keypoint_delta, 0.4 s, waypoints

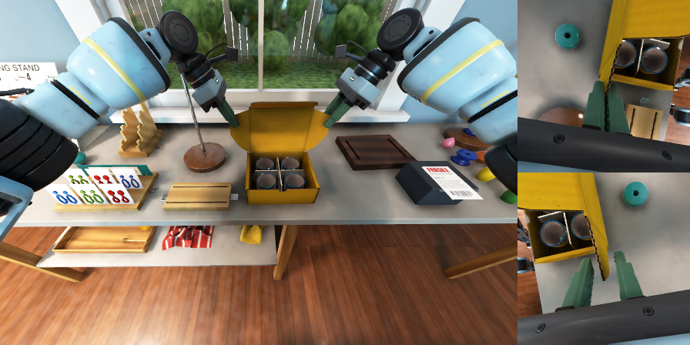R 189 242 439, -48 88 -1, -2 1 100, 27. L -68 244 433, 48 88 0, 1 0 -100, 2. Base. Head 0 46. Camera 421, 0 72 70, 100 0 0

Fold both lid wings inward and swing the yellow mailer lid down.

R500500500500500526501500473 L500500500500500504500500495 B500500500
